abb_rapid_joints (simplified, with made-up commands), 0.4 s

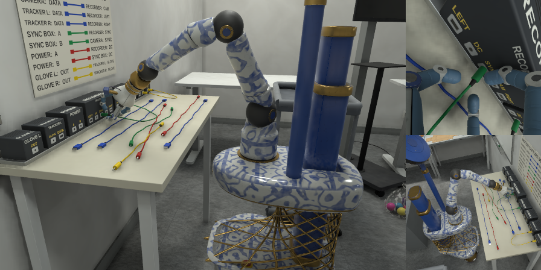R joints -52 25 -54 110 52 14 26, 645 54 832, 70 -3 -71, 31 -88 35, 37, tips 0 -28 134, 22 13 132, -23 13 133. Torso joints 301. Base. Camera 74 1070 1156, 18 -92 -35, -98 -19 1
MoveAbsJ [-52.3,24.8,-53.8,109.9,51.6,14.3,26.2], v10, fine, tool0;
g_MoveTo 37.1;
Set_thumb [0.0,-27.5,133.9];
Set_index [21.9,12.8,132.3];
Set_middle [-23.1,13.4,132.6];
Set_torso [300.7];
Set_base [0.0,0.0,0.0];

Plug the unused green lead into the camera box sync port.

MoveAbsJ [-53.0,24.6,-54.6,110.0,51.2,14.6,26.7], v10, fine, tool0;
g_MoveTo 41.4;
Set_thumb [0.0,-28.4,133.0];
Set_index [25.6,15.1,132.9];
Set_middle [-24.9,14.2,133.2];
